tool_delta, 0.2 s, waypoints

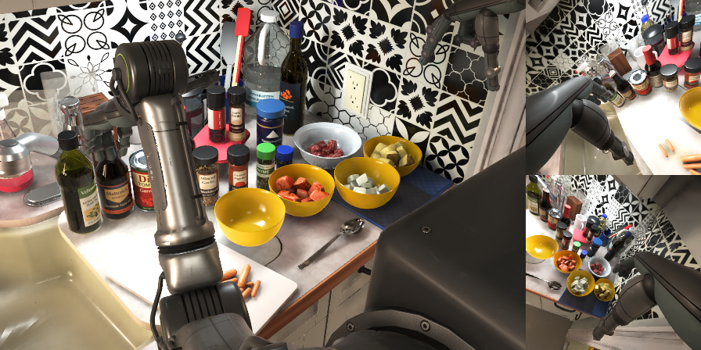R 355 421 927, 0 100 0, -63 0 78, 114, tips 18 -13 147, 28 124 149, 8 125 149, -12 48 80, -26 46 72. L -189 528 755, 0 100 0, 63 0 -78, 114, tips 18 13 147, 25 -124 148, 5 -124 149, -15 -125 145, -33 -123 122. Camera 759, 1 58 81, 100 -2 0

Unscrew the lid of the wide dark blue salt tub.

R504510507497503501496t500505501i500493501m500495500r500500499l501500498 L499497511498505502494t500493501i500507501m500507500r500507500l500505503
